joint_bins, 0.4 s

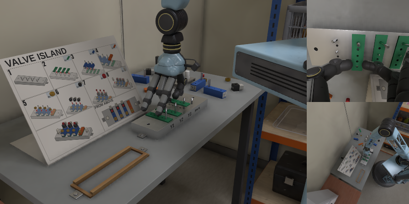R joints -32 39 0 130 -4 12 -83, 467 249 51, 0 -2 -100, -48 88 -1, 20, tips 0 -24 158, 30 118 163, 0 19 160, -30 118 163. Torso joints 549. Base. Camera -406 702 460, 84 -37 -39, -40 -91 -1

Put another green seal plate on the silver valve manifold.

128 133 128 127 127 124 129 9 128 128 128 128 128 128 128 128 128 128 128 128 128 128 128 128
